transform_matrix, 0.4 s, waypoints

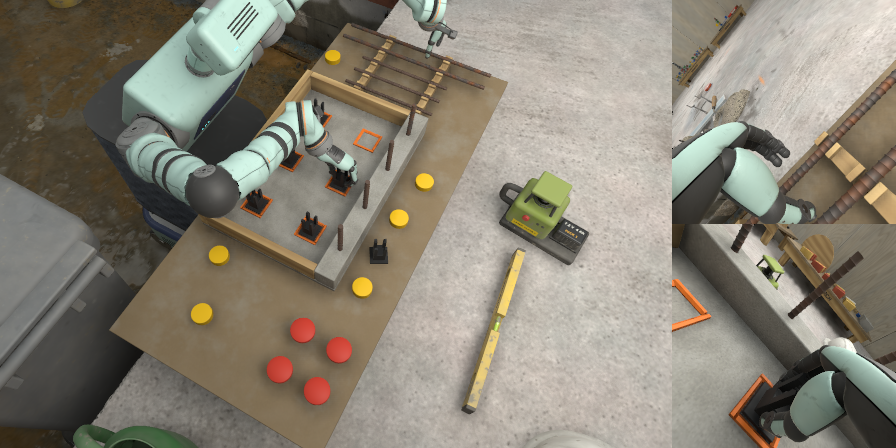R 546 -12 237, 0 -1 -100, 100 4 0, 22, tips 12 20 104, 17 54 105, 3 54 105. L 570 482 258, 0 -11 -99, 0 -99 11, 52, tips 12 -7 104, 18 -72 105, 3 -71 106. Base. Camera 844 -593 1217, -22 41 -88, 88 48 0
right matrix: -0.041 0.999 0.002 0.546 0.999 0.041 -0.005 -0.012 -0.005 0.002 -1.000 0.237; gripper: 0.022; thumb: 0.012 0.020 0.104; index: 0.017 0.054 0.105; middle: 0.003 0.054 0.105
left matrix: 1.000 0.001 -0.003 0.570 0.000 -0.994 -0.109 0.482 -0.003 0.109 -0.994 0.258; gripper: 0.052; thumb: 0.012 -0.007 0.104; index: 0.018 -0.072 0.105; middle: 0.003 -0.071 0.106
base: 0.000 0.000 0.000

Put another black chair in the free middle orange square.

right matrix: -0.041 0.999 0.002 0.546 0.999 0.041 -0.005 -0.012 -0.005 0.002 -1.000 0.234; gripper: 0.007; thumb: 0.013 0.038 0.099; index: 0.017 0.043 0.101; middle: 0.003 0.048 0.103
